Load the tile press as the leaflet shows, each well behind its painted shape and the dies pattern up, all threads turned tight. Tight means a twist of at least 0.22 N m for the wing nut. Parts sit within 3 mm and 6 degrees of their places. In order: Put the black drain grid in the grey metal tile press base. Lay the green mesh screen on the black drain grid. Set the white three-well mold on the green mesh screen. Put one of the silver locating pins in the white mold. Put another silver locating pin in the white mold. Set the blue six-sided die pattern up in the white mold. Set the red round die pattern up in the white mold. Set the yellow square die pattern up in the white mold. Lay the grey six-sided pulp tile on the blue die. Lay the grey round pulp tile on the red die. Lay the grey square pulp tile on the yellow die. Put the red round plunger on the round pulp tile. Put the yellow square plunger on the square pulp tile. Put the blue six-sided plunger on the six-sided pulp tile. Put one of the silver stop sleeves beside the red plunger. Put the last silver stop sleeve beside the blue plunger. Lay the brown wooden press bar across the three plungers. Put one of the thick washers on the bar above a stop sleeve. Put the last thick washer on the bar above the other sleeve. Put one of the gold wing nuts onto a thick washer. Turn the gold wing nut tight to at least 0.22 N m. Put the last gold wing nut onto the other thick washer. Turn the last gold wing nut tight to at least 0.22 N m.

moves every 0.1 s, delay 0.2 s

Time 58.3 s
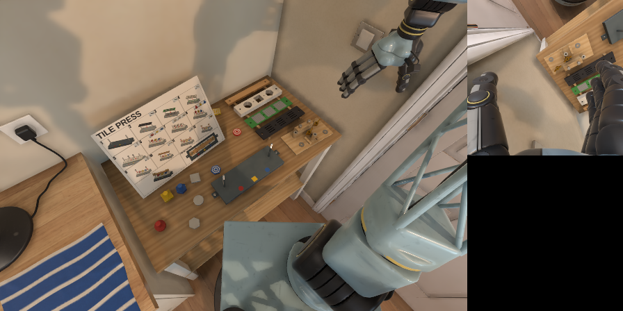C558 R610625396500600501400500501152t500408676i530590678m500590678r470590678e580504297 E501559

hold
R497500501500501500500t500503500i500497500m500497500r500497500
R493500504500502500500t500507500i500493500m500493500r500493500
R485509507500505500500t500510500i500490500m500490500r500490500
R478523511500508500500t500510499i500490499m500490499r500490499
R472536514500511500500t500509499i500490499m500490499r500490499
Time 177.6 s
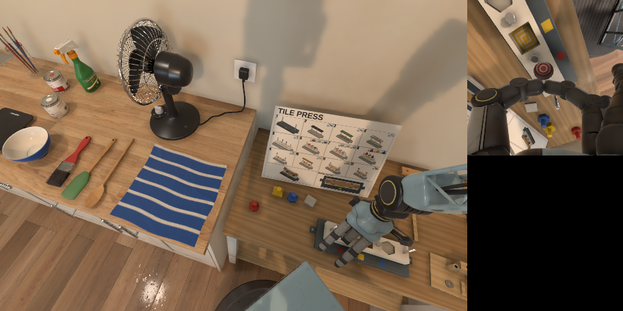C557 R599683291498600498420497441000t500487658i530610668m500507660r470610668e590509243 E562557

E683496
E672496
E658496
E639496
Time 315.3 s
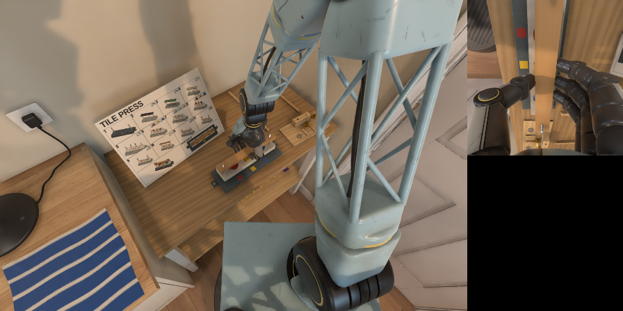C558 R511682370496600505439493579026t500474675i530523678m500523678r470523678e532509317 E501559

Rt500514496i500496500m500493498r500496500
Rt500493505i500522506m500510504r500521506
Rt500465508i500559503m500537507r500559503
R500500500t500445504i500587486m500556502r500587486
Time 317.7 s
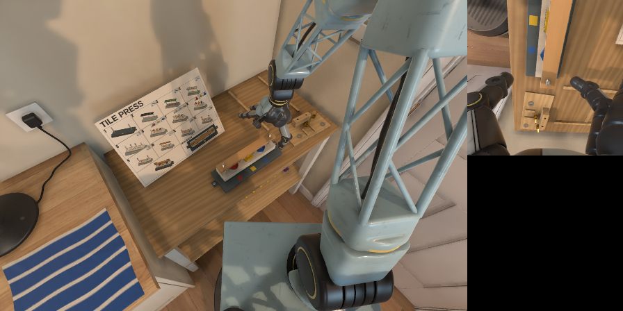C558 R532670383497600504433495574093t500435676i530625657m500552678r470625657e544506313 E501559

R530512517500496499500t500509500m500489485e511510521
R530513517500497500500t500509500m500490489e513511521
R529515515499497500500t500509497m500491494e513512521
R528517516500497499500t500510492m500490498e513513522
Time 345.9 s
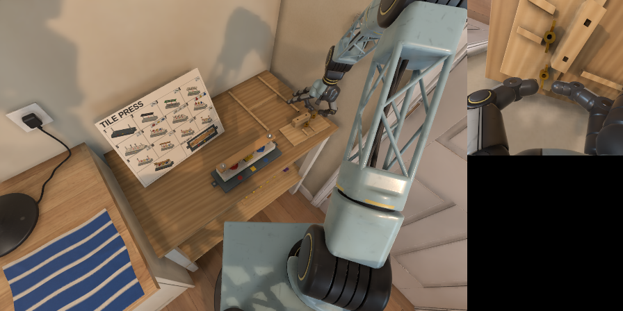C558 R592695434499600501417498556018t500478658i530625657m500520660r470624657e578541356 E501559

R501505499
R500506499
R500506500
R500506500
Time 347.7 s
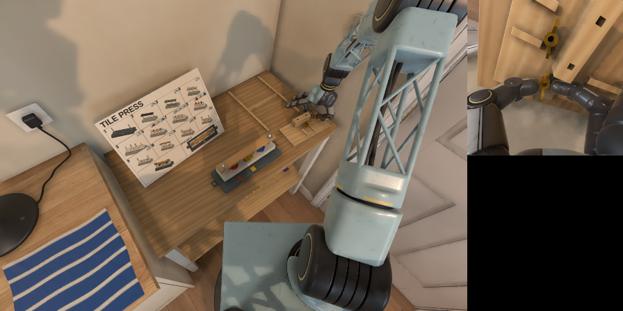C558 R592703434499600501417498556014t500480658i530625657m500517660r470624657e579546359 E501559

Rt500500499i500499501m500498499
Rt500502498i500496504m500494496r500496503
Rt500501498i500493506m500495496r500494505
Rt500503499m500495498r500493506
R499491499t500504498i500495504m500494498r500492506e496494496
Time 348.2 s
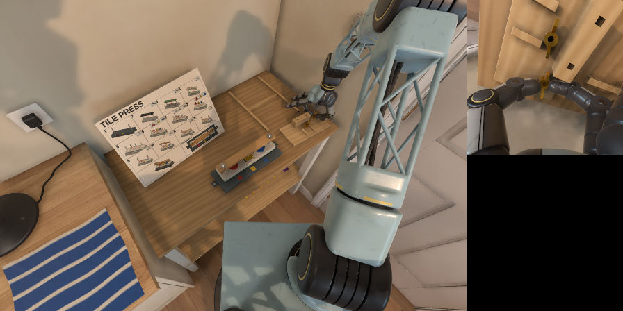C558 R592703434499600501417498556010t500481658i530624658m500515660r470624658e579546359 E501559

R497479498t500505498i500494505r500492506e494486490
R488465491500499500500i500492506m500493497r500492506e488474481
R476457481t500506497m500492496r500492505e482465474
R462459472m500491496r500492505
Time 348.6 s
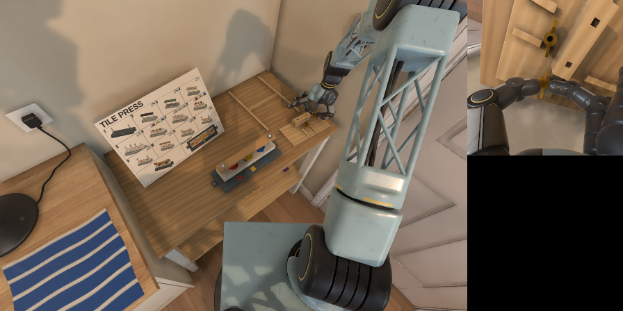C558 R591699433499600501417498556010t500481658i530617664m500514660r470614665e577543357 E501559

R453467466t500507497i500495503m500490495r500494504
R449477462499499500500i500494503r500493504
R447481460i500494504r500494503
R446483460499499501500t500507496i500493504r500496502
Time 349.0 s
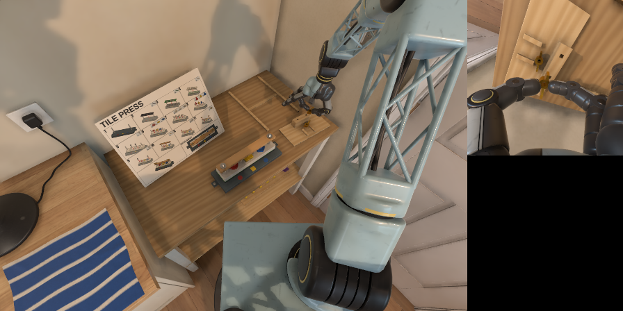C558 R578684423499600502417498556010t500481658i530610669m500514660r470605671e569528345 E501559

R446484460499499501500i500493503r500496502
R447486460499498500500i500497502r500496502
R446487460i500497501
R445489459i500496502r500497501
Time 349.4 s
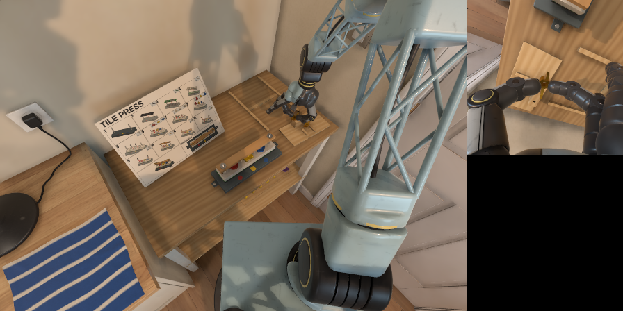C558 R557676407499600502416498555010t500481658i530601674m500514660r470600674e558517333 E501559

R446490459499499501500i500498501
R446492459i500497501r500498500
R446494460499499500500
R445495460500499500500
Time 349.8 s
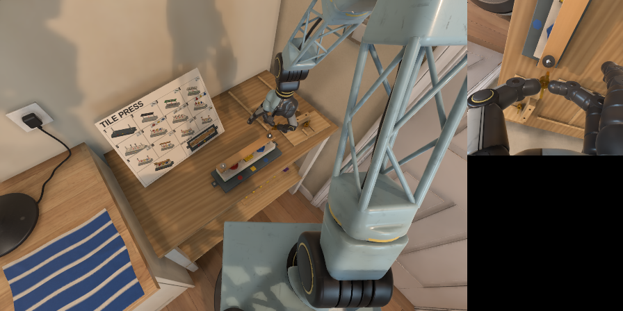C558 R533671388499600502415498553010t500481658i530598675m500514660r470595676e546508318 E501559

R445495460
R446495459499499501500
R446496459
R450499463499498500500
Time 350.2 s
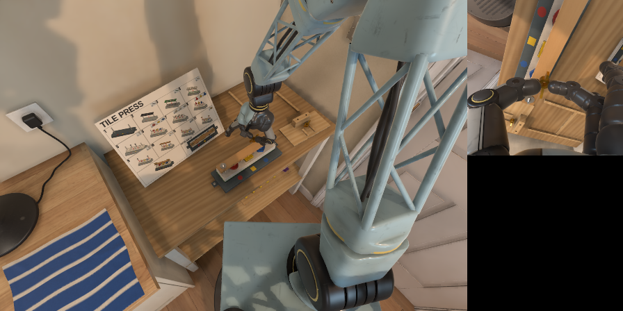C558 R511669371499600502415498552010t500481658i530595676m500514660r470594676e537505308 E501559

R456501467
R469507477
R482512486
R493511494
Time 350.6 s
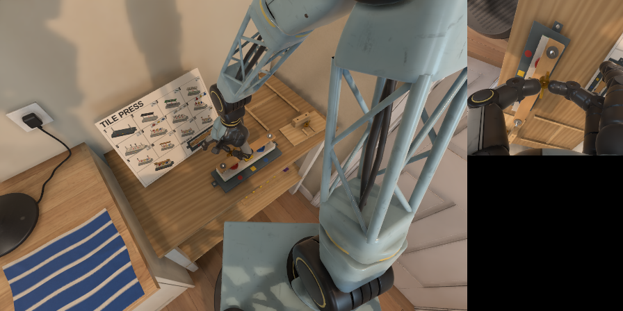C558 R493669358500600501414499550010t500481658i530595676m500514660r470594676e531504304 E501559

hold
hold
hold
hold
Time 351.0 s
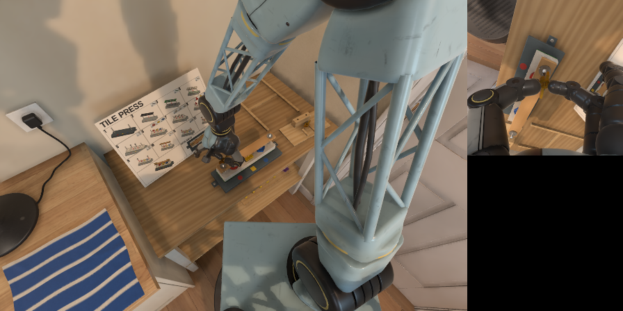C558 R488672354499600501414499550010t500481658i530595676m500514660r470594676e528505305 E501559

R500501500
R499502498
R498503497
R498504496499500499500
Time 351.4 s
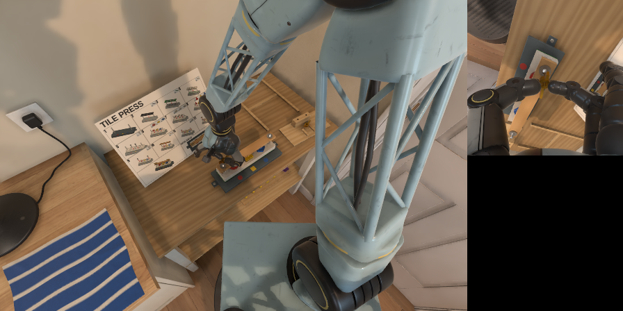C558 R488673354499600501414499550010t500481658i530595676m500514660r470594676e528505306 E501559

R499504498
R499504499
R499504500
R500504499
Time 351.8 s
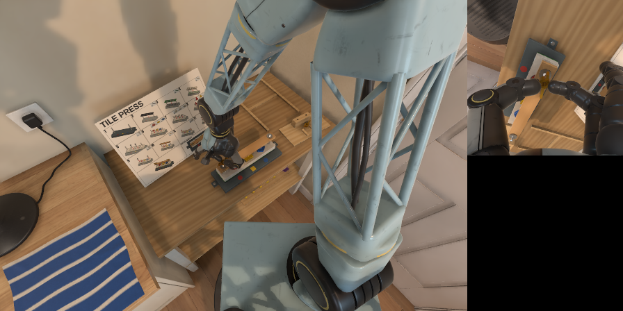C558 R488674353500600500414500551010t500481658i530595676m500514660r470594676e526506307 E501559

R500505500
R501505500
R500505500
R500505500
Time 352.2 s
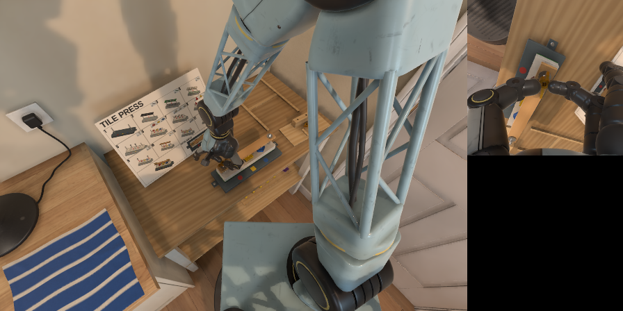C558 R487676353500600500414500550010t500481658i530595676m500514660r470594676e525507309 E501559

hold
R500500500t500507496m500490496
hold
hold
hold
